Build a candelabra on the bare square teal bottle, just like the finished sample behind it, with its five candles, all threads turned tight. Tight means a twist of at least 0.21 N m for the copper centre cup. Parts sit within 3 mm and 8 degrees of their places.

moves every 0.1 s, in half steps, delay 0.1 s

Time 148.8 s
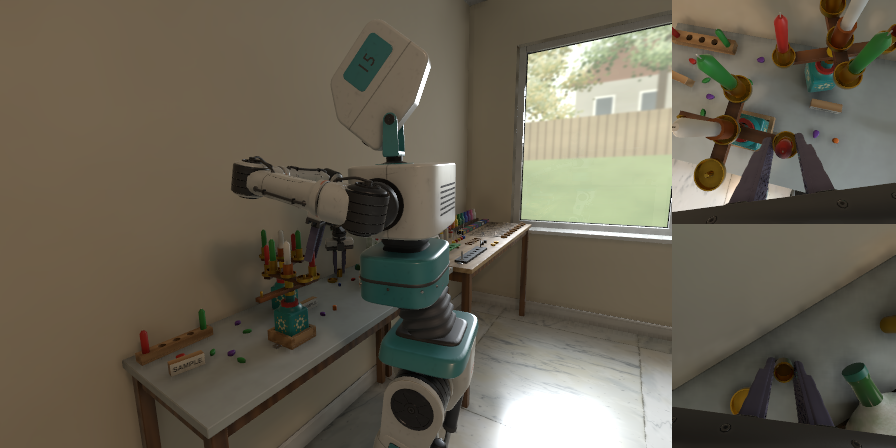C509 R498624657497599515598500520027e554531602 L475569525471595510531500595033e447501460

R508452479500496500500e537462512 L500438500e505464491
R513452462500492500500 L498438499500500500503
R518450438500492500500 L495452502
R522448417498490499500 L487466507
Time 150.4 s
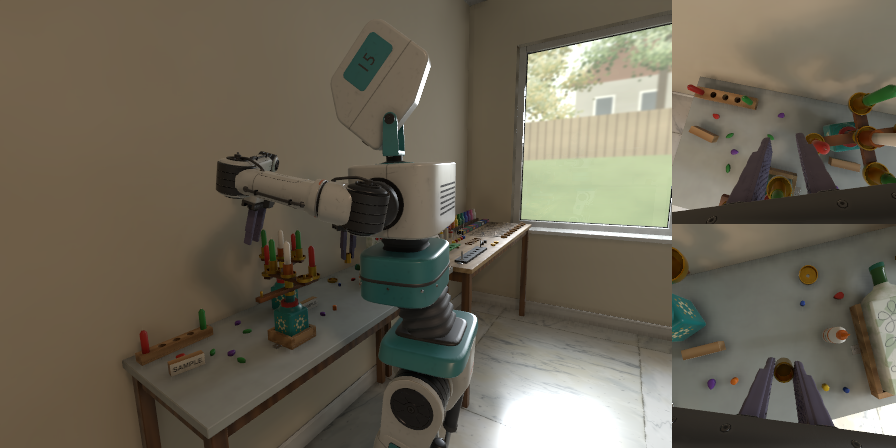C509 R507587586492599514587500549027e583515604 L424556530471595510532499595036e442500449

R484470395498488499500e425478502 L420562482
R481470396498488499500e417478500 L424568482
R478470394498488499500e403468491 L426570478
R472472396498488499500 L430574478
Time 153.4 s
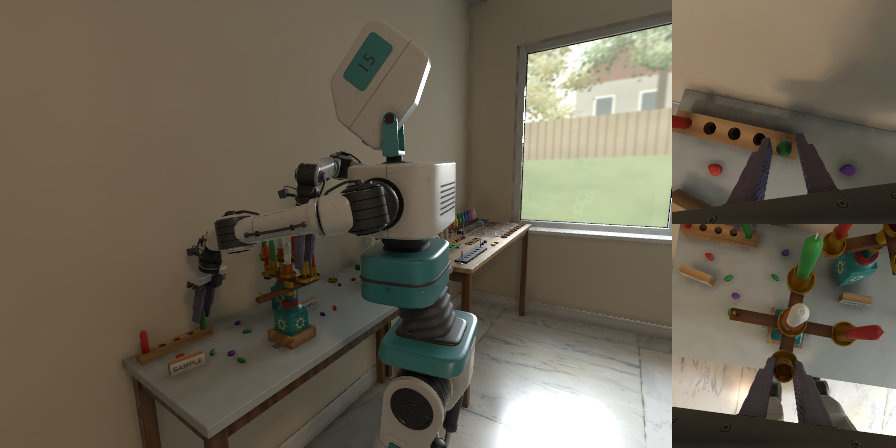C509 R472568493488599510562500578027e503496558 L384615515471595510532499595036e440532445

R500520500 L500508500
R500520500
R500512500
hold
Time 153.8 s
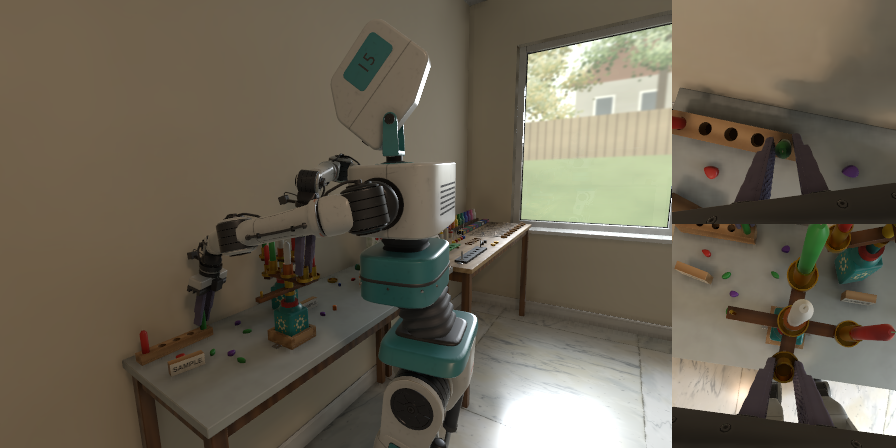C509 R472572493488599510562500578027e503498558 L384616515471595511533499594019e441533446

hold
hold
L500500500500500500495
hold
hold
R500502500500500500514
hold
R500500500
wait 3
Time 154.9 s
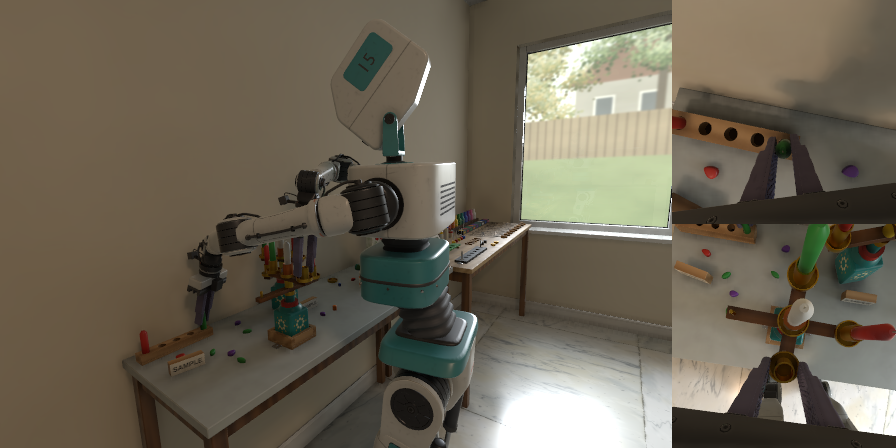C509 R472572493488599510562500578041e503498558 L384616515471595511533499594019e441533446

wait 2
R500478500 L500484500
R502458501500500500525 L500468500
R504456505 L500454500
R509466509500502500500 L501450498500502500500e490468488
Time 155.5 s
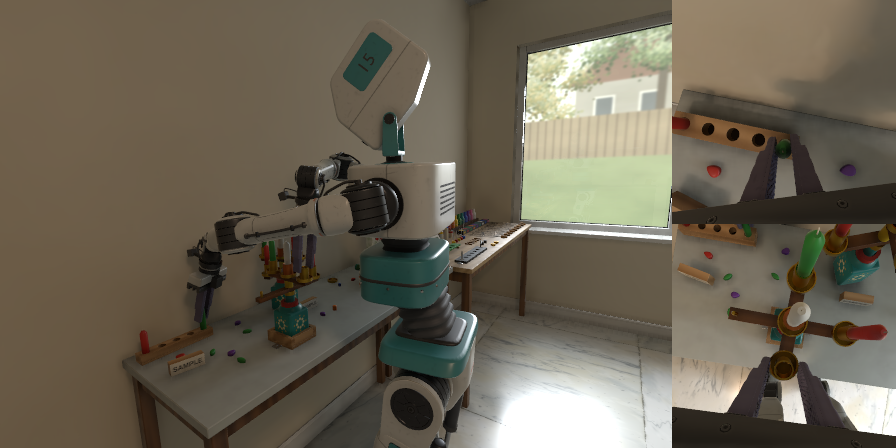C509 R473568494488599510562500578041e503496558 L384613515471595511533499594019e440532445

R520476526498504499500 L500456500500504500500
R534484544498506499500 L500468500500506500500
R548494565499508497500 L502482501
R556502580499512497500 L500490500
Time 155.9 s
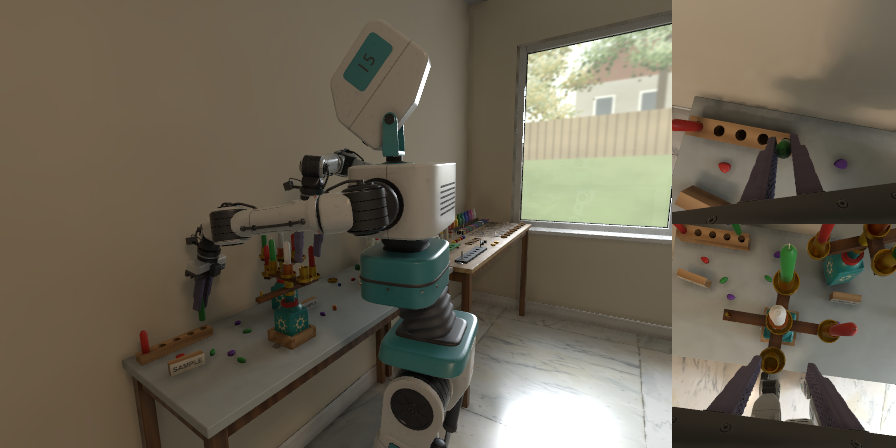C509 R477562499488599509564501577066e507493565 L384604515471595512536499593019e438526442

R557510590499512497500e567506584
R553516594497512496500e575514581 L499498502
R548520594497512496500e582522578
R545526597500512496500e587526571 L500500500
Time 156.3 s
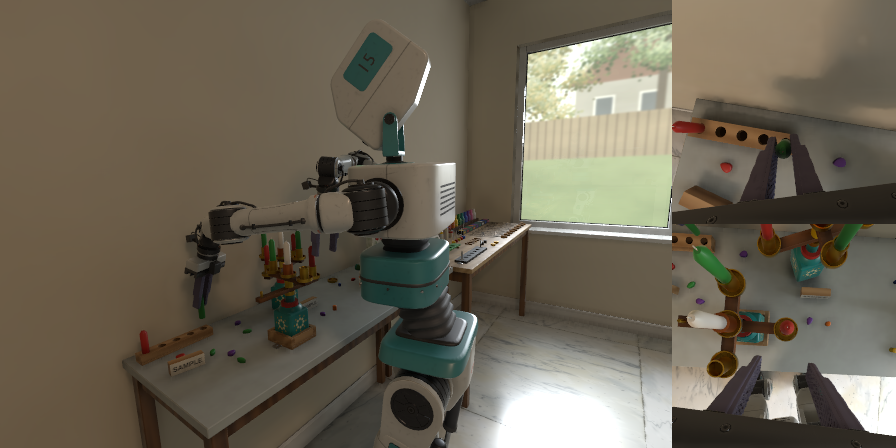C509 R489564518490599509571501571066e522495583 L384602516471595512536499593019e438526442

R540528597500512496500
R534530596499512497500
R531534599499512497500
R528536599499512497500
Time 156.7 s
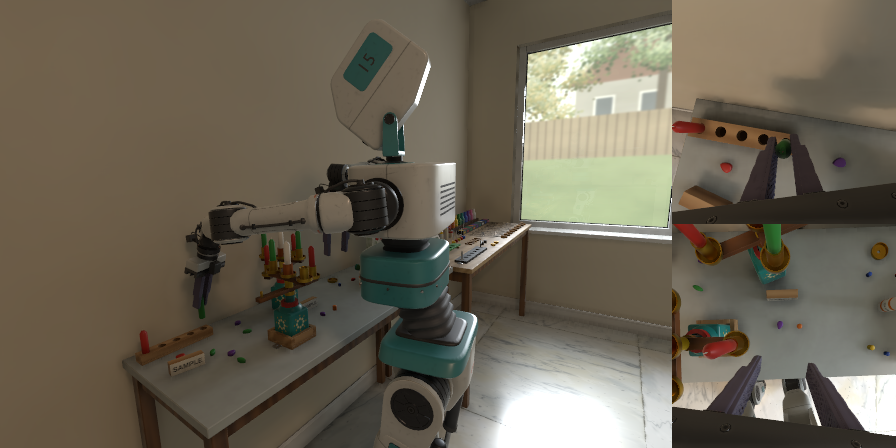C509 R497570540493599508577501564066e542502598 L384602515471595512536499593019e438526442

R522538599499512497500
R518540597499512497500
R515542598498512499500e581522508
R510542599498512499500
